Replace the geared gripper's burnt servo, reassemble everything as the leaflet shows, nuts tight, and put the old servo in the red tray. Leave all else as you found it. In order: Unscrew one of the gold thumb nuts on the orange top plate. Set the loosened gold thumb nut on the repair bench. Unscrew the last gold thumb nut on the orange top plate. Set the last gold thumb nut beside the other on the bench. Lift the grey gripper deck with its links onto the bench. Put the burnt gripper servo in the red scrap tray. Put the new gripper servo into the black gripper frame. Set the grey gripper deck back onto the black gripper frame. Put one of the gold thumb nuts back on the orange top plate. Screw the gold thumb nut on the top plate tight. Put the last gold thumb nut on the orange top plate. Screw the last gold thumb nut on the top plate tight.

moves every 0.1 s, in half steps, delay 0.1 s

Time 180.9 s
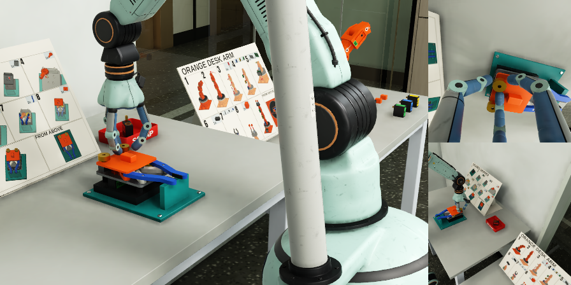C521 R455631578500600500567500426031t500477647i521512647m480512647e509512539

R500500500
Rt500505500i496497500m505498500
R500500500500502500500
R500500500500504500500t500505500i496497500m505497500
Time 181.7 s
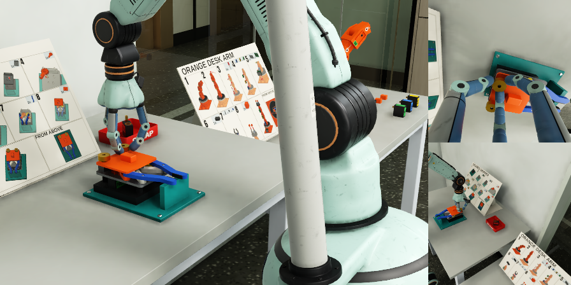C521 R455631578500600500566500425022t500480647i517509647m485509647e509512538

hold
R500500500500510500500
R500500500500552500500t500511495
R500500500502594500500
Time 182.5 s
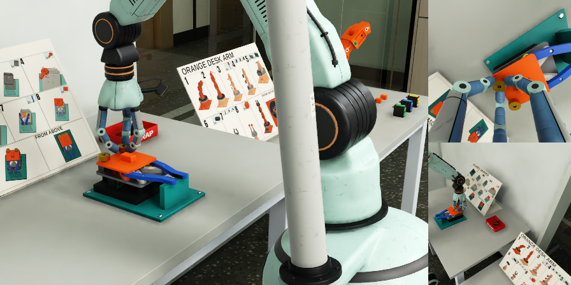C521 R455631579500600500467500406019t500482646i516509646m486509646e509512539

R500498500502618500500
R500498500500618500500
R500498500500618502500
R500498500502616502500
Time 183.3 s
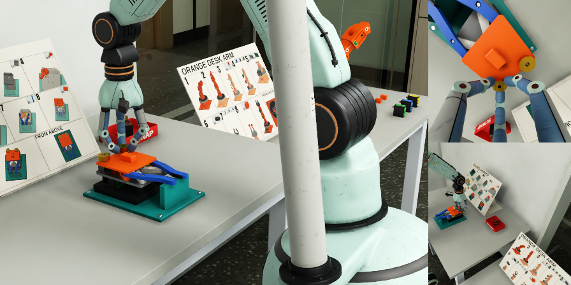C521 R455631579501600500415501552019t500483646i516509646m486509646e509513539

R500498500502618502500i479492489m519487488
R500498500502618502500
R500498500502616500500
R500498500502618500500
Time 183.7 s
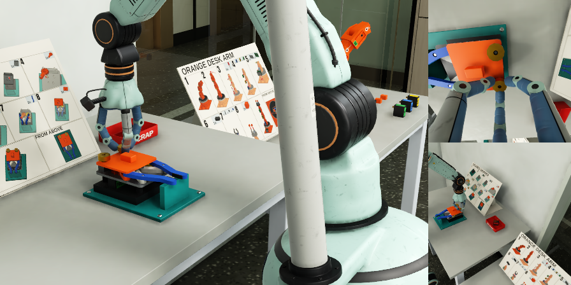C521 R455631579501600500488500599019t500483646i515509646m486509647e509512539

R500498500502616502500
R500498500502616502500
R500498500500616502500
R500498500500618500500
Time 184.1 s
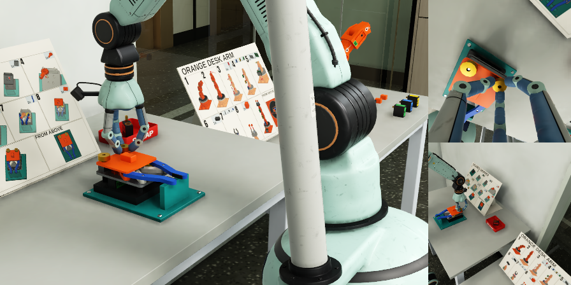C521 R455631579500600500569500572019t500483646i515510646m486509647e509512539

R500498500502618500500
R500498500502610500500
R500498500502568500500
R500498500500522500500
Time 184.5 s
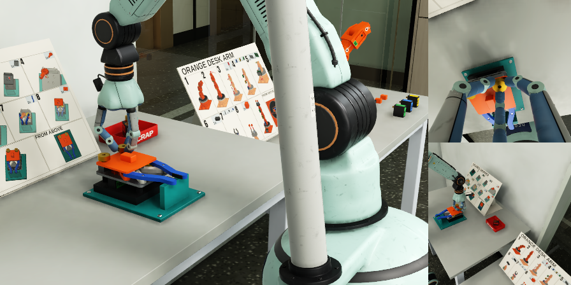C521 R455631579501600500600499507019t500483646i515510646m486509647e509512539

Rt500513494i483493491m516489490
R500498500500500500500t500510495i486494493m514491492
hold
Rt500508496i489496495m511493494
Rt500503499i496498498m504497498
R500498500500490500500t500499500i501500500m499500500
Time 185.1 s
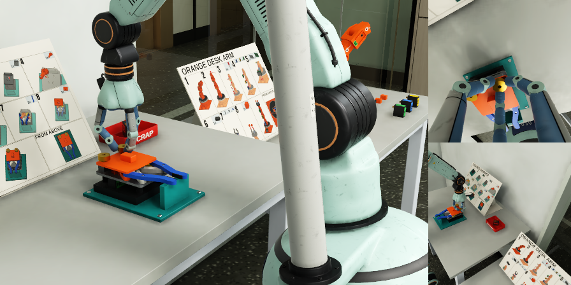C521 R455631579501600500600499505020t500482646i516510646m485510647e509512539

R500494500500448500500t500497500i502501500m497501500
R500492500500406500500t500496500i503502500m497502500
R502496500498388500500i503502500
R502500500498382498500
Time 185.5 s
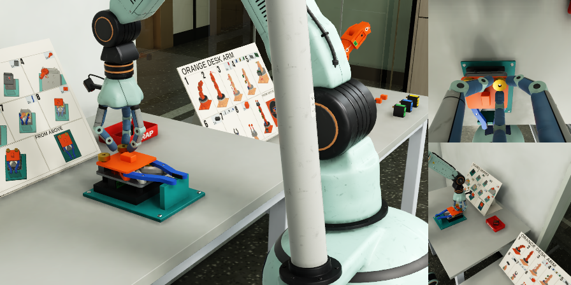C521 R455630579500600500579500561028t500478646i519512647m482511647e510512538

R500500502500382498500m498501500
R498500500500384500500t500499500i501500500
R500500500498382500500
R500500500498382498500
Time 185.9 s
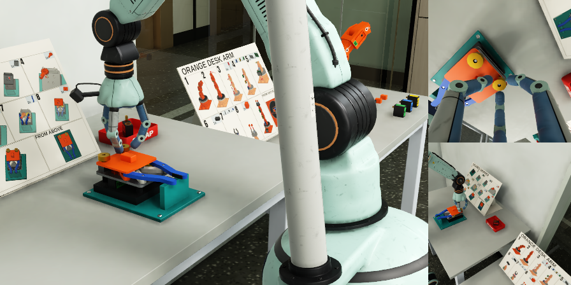C521 R455630579500600501501499600031t500477646i520512647m480512647e510512538

R500500500498384498500
R500500500498384500500
R500500500498382500500
R500500500500384500500
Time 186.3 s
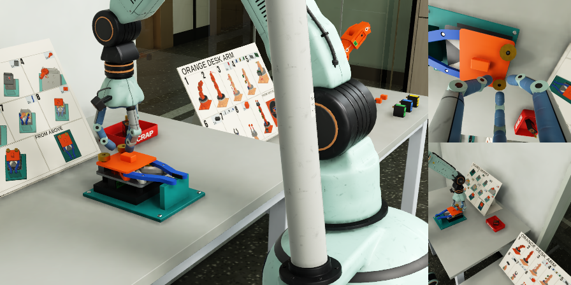C521 R455630579500600500423500564031t500477646i520512647m480512647e509512538

R500500500500382498500
R500500500498382498500
R500500500498382498500
R500500500500384500500
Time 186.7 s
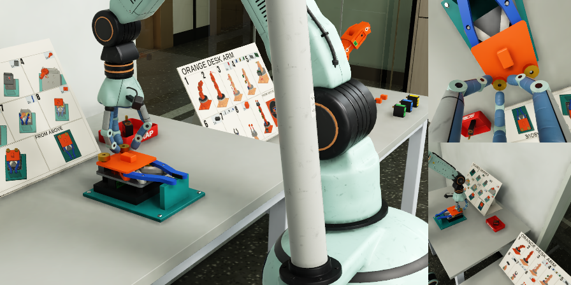C521 R455630579501600500402501479031t500477646i520512647m480512647e509512538

R500500500500384500500
R500500500498384498500
R500500500498382498500
R500500500500384500500
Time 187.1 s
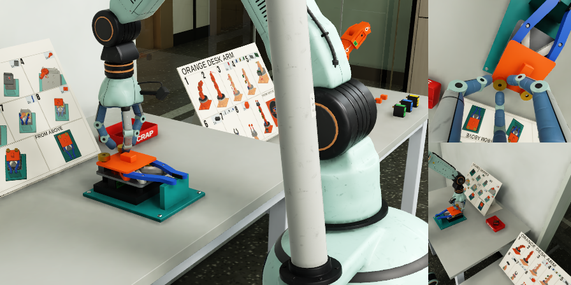C521 R455630579501600500455500411031t500477646i520512646m480512647e509512538

R500500500500382500500
R500500500498382498500
R500504500498382498500
R500506500500390500500
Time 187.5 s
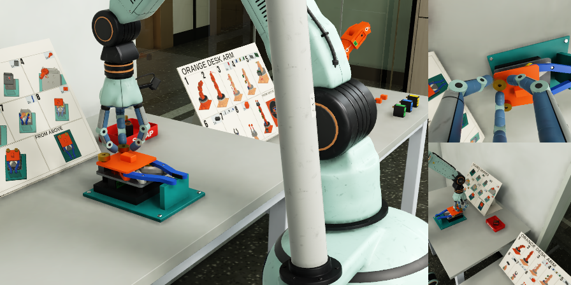C521 R455630579501600500542500409031t500477646i520512646m480512647e509512538

R500504500500432500500
hold
hold
R500500500500500500500
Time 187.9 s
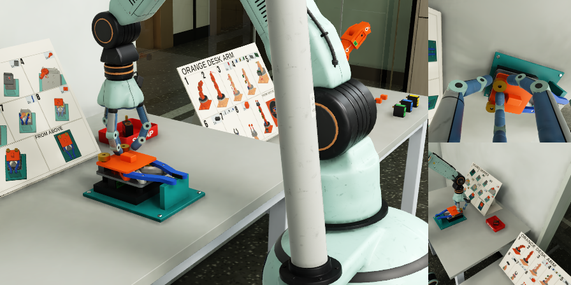C521 R455631579501600500567500426031t500477646i520512646m480512647e509512539

hold
Rt500505500i496497500m505496499
hold
R500500500500502500500t500505500i496497500m505497500
R500500500500504500500t500505500i496497500m501500500
Rt500502499i496498498m504498498
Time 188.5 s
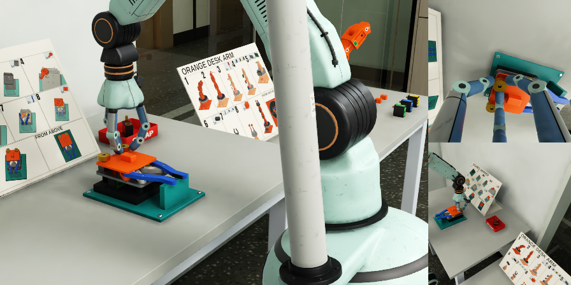C521 R455631579501600500566500425022t500482647i517510647m483510647e509512538

R500502500500502500500t500508496i489494494m511493494
R500502500500504500500t500511494i485492491m515491491
Ri486492492m514491492
R500500500500510500500
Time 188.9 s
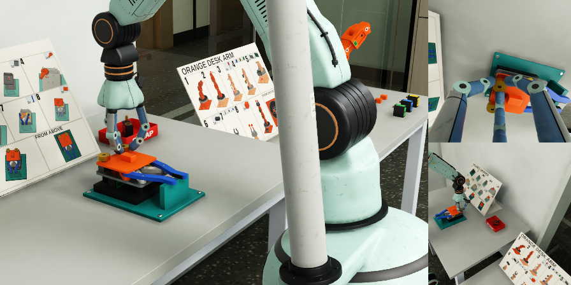C521 R455631579501600500564500424020t500483646i516509646m485509646e509512539

R500498500500552502500
R500498500502596502500
R500500500502612500500t500511495i484492492m515490492
R500500500500616500500t500513493i482491490m517489490
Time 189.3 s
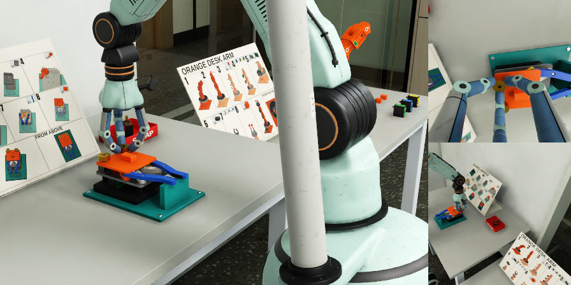C521 R455631579500600501510501401019t500483646i516509646m485509646e509512538

R500500500500618502500t500515493i481490489m518488489
R500500500502618502500
R500498500500616500500
R500498500500616500500m518487489
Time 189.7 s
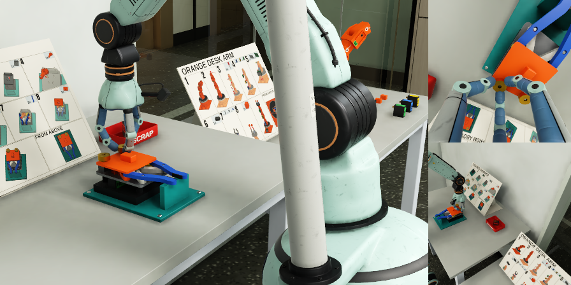C521 R455631579500600500429500430019t500483646i516509646m485509646e509512539

R500500500500618500500
R500500500502618502500
R500500500502618502500
R500500500500618502500
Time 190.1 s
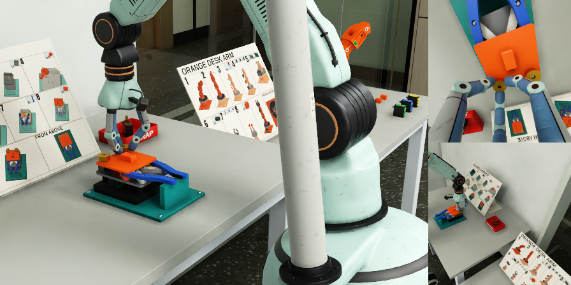C521 R455631579500600500401500512019t500483646i515509646m485509646e509512538

R500500500500618500500
R500500500500618500500
R500500500502618502500
R500500500502616502500
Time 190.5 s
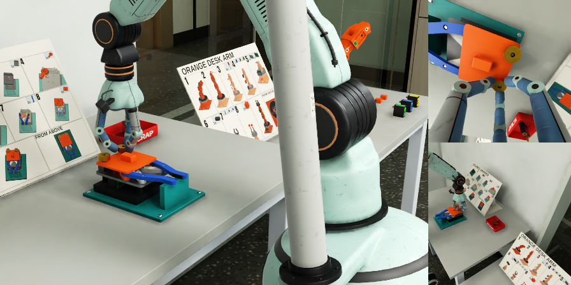C521 R455631579500600500448500585019t500483646i515509646m485509646e509512539

R500500500500616500500
R500500500500618500500
R500500500500618502500
R500500500502618502500
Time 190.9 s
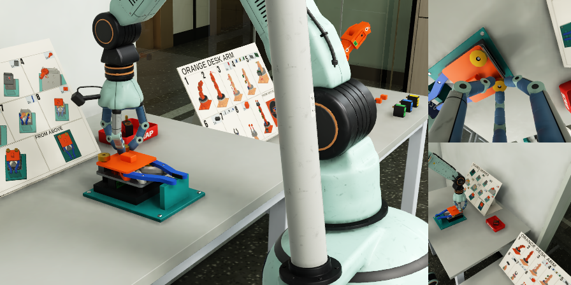C521 R455631579500600500535500594019t500483646i515509646m485509646e509512539

R500500500502616500500t500515492m517486489
R500500500500616500500
R500500500500618500500
R500500500500618500500
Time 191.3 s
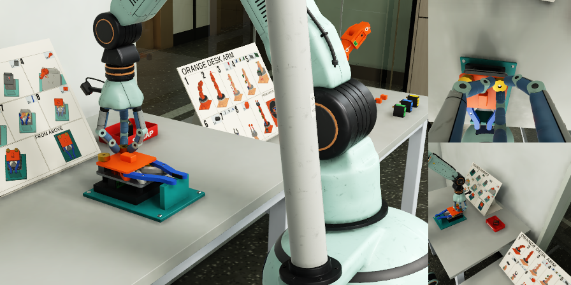C521 R455631578500600500595500533019t500483646i517507646m487511646e509512539

R500500500502618500500i479493489m514483489
R500500502502612500500
R500500502500570500500i476498489m511481489
R502500502500526500500
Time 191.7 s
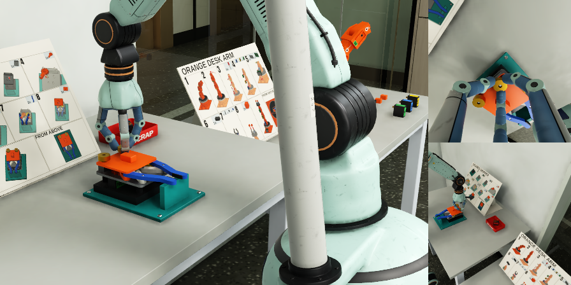C521 R455631579500600500592500461018t500483646i517502645m487511646e509512539

Ri477503490m513480489
hold
Ri477505491m513479489
hold
Ri477506490m512478488
hold
Ri476506490m512477488
